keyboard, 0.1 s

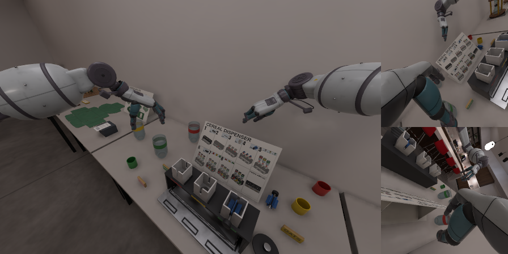R 326 353 592, -17 87 47, -96 -5 -26, 29, tips 22 24 153, 22 92 155, 9 54 93. L -198 318 506, -1 100 2, -90 0 -43, 110, tips 22 7 153, 30 -123 155, 6 -123 155. Base. Camera 682, 0 56 83, 100 0 0

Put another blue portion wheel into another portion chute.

R> f1 L> x1
